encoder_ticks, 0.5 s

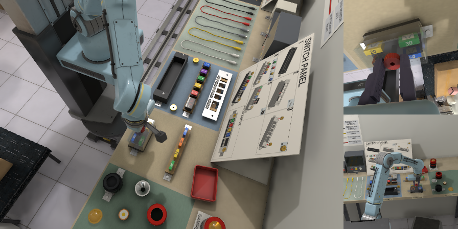R joints 24 34 -26 99 2 60 109, 441 -349 74, 0 0 -100, -6 -100 0, 24. Torso joints 468. Camera 619 -590 715, -14 46 -88, 93 37 4
2323,2431,1749,3173,2072,2733,3289,24,468

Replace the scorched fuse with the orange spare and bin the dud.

2460,2412,1968,3166,1926,2706,2696,18,469
